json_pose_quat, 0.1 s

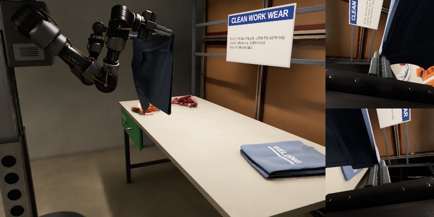R 599 -391 1380, 96 0 -27, 27 0 96, 4. L 594 257 1379, 96 1 -26, -26 -1 -96, 4. Base. Camera 183 -1445 1340, 33 91 -24, 94 -35 -1
{"right": {"position": [0.599, -0.391, 1.380], "rotation": [0.429, 0.562, 0.564, 0.428], "gripper": 0.004}, "left": {"position": [0.594, 0.257, 1.379], "rotation": [0.429, -0.565, 0.559, -0.428], "gripper": 0.004}, "base": [0.000, 0.000, 0.000]}

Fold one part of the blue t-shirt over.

{"right": {"position": [0.602, -0.392, 1.379], "rotation": [0.429, 0.562, 0.563, 0.428], "gripper": 0.002}, "left": {"position": [0.597, 0.257, 1.378], "rotation": [0.430, -0.566, 0.559, -0.428], "gripper": 0.002}, "base": [-0.030, 0.000, 0.000]}
